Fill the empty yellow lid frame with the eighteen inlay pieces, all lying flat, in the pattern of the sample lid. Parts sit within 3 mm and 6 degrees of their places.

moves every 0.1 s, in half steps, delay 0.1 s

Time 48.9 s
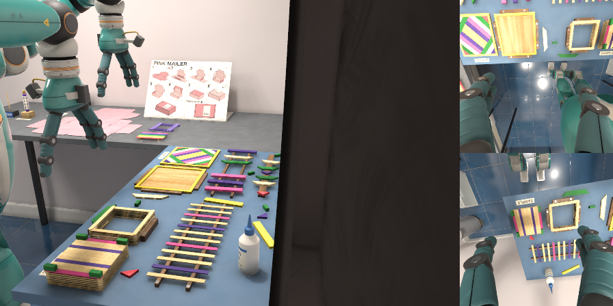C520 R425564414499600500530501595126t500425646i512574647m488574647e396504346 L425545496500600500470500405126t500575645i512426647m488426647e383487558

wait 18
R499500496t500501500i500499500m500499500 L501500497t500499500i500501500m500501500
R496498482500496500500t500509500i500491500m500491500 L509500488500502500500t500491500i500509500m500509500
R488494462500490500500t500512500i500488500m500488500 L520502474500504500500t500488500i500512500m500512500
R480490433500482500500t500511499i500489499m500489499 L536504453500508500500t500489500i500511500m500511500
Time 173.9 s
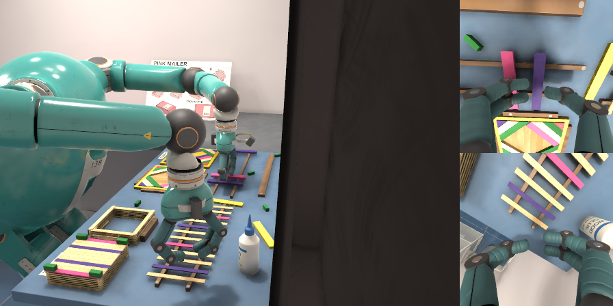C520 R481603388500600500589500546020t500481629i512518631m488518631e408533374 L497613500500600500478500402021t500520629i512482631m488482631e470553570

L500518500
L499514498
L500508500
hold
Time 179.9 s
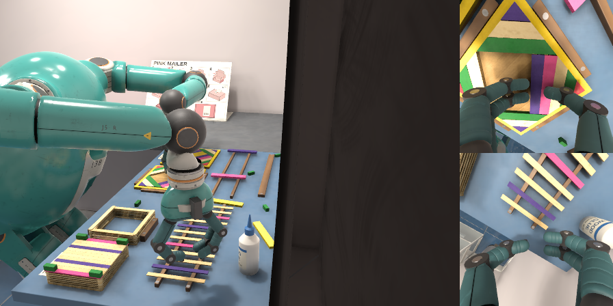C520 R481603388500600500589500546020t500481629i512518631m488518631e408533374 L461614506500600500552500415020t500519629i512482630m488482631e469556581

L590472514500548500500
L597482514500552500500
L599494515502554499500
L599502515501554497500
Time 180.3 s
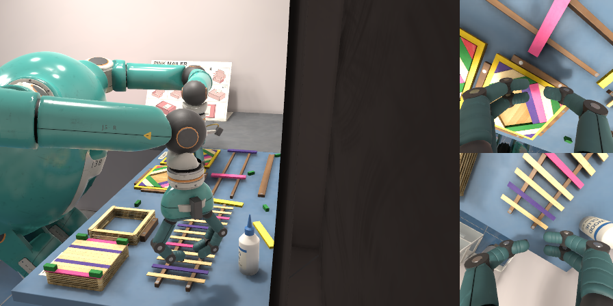C520 R481603388500600500589500546020t500481629i512518631m488518631e408533374 L477610509499600500524500403020t500519629i512482630m488482631e469553583

L590506514499548498500
L572510510500540500500
L547512506501528497500
L522510503501514497500
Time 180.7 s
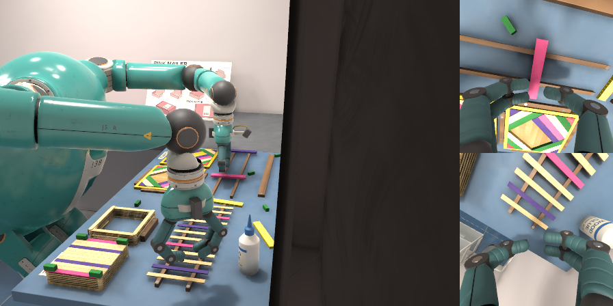C520 R481603388500600500589500546020t500481629i512518631m488518631e408533374 L496611511499600500490500401020t500519629i512482630m488482631e470552581

L507506502
L503502501500502500500
hold
hold
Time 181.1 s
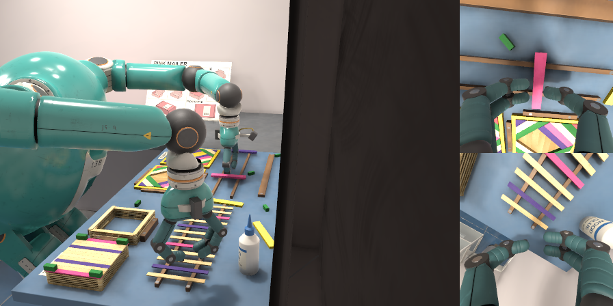C520 R481603388500600500589500546020t500481629i512518631m488518631e408533374 L499612512500600501483501401020t500519629i512482630m488482631e470553580

hold
hold
L500508500
L500514500500502500500
L500518500
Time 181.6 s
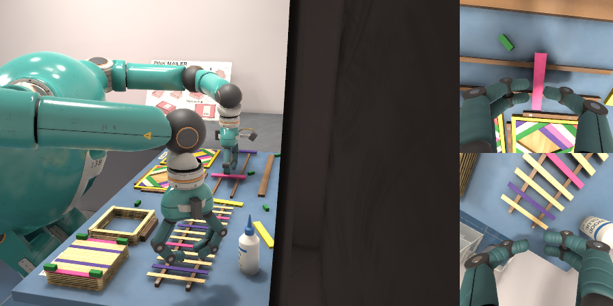C520 R481603388500600500589500546020t500481629i512518631m488518631e408533374 L499613512500600501483501401020t500519629i512482630m488482631e470553580

L499516498
L499512498
L500508500
hold
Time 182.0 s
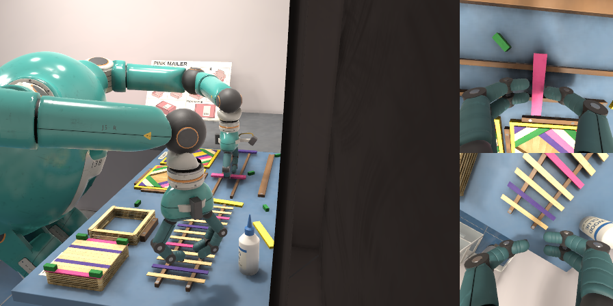C520 R481603388500600500589500546020t500481629i512518631m488518631e408533374 L499616512500600501482501402020t500519629i512482630m488482631e470555580

hold
hold
Lt500495500i500505500m500506499
hold
Li500505500
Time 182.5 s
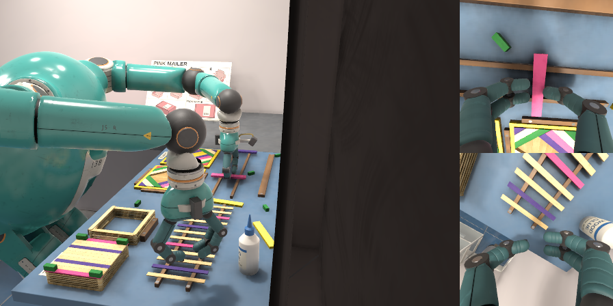C520 R481603388500600500589500546020t500481629i512518631m488518631e408533374 L499616512500600501482501402015t500517629i512484630m488485631e469555580

Lt500499500i500505500m500502500
Lt500501500i500501500m500501500
Lt500499498i500501499m500502499
Lt500497497i500501498
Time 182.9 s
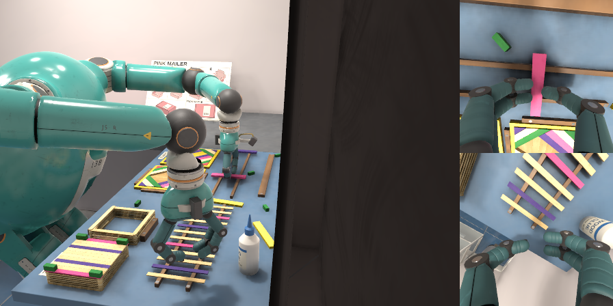C520 R481603388500600500589500546020t500481629i512518631m488518631e408533374 L499616512500600501482501402012t500516630i512487631m488487631e469555580

Lt500496498i500502499m500503499
L494492500500498500500
L484478504500494500500i500503499
L456468507500480500500
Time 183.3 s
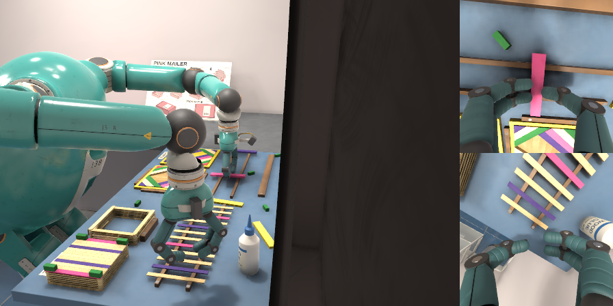C520 R481603388500600500589500546020t500481629i512518631m488518631e408533374 L498615512500600501483501401012t500516629i512487631m488487631e469555580

L416468515500462500500
L389476521500450500500
L378490523500446500500
L376500521498444501500e491500533
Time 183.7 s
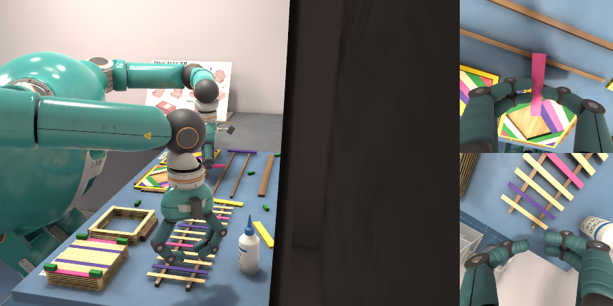C520 R481603388500600500589500546020t500481629i512518631m488518631e408533374 L480609515501600500512500401012t500516629i512487631m488487631e468552588

L374508522499444503500e492504526
L389514521501450502500e495510515
L412520517501460502500e498516505
L442520510501474502500
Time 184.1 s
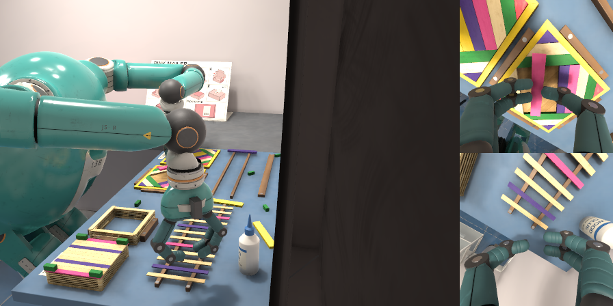C520 R481603388500600500589500546020t500481629i512518631m488518631e408533374 L455611520501600500547500412012t500516629i512487631m488487631e467553593

L470516505501486502500
L490508502
hold
hold
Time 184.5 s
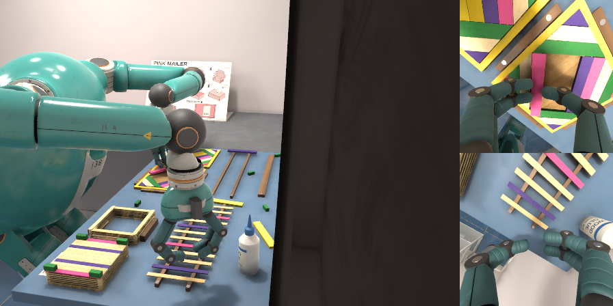C520 R481603388500600500589500546020t500481629i512518631m488518631e408533374 L449614521500600501556500417012t500516629i512487631m488487631e466556593

hold
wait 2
L502504499501502497500
L502506499502502495500
L502508499503502497500
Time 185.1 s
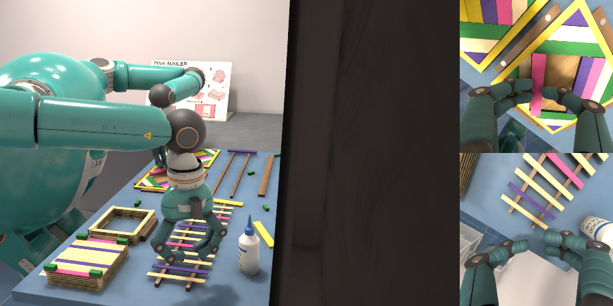C520 R481603388500600500589500546020t500481629i512518631m488518631e408533374 L450615521502600501555500416012t500516629i512487631m488487631e466556593

L500510500503502497500
L497508499
L495504498500500500500
L495504498498500505500
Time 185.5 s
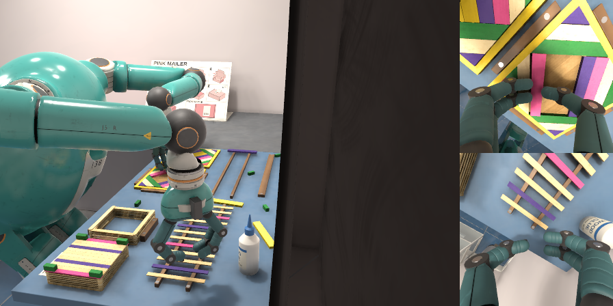C520 R481603388500600500589500546020t500481629i512518631m488518631e408533374 L449616521503600503554500416012t500516629i512487631m488487631e467557591

L498504501495500508500
L499502504
L499502504
L499502503
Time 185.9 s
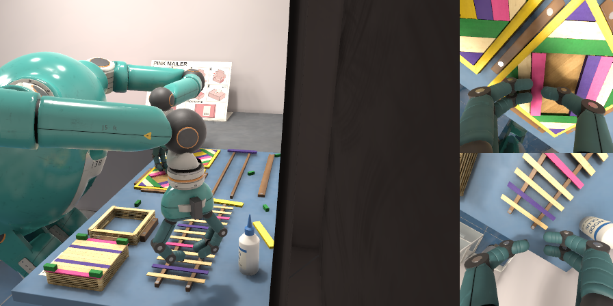C520 R481603388500600500589500546020t500481629i512518631m488518631e408534374 L449617521500600500554500416012t500516629i512487631m488487631e466558594

hold
hold
Lt500498499i500502499
Lt500499500i500501500m500501500
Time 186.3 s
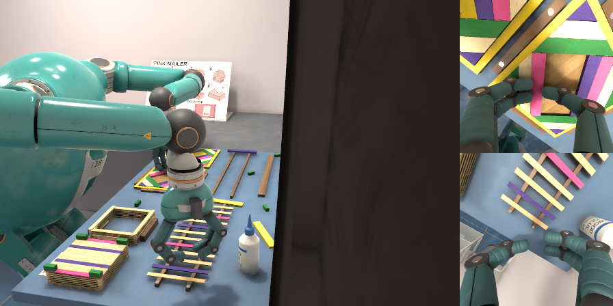C520 R481603388500600500589500546020t500481629i512518631m488518631e408533374 L449617521500600500554500416012t500516630i512487631m488487631e466558594

Lt500501500i500499500m500499500
L500500500t500502500i500497500m500497500
Lt500504499i500496500m500496500
Li500496500m500496500
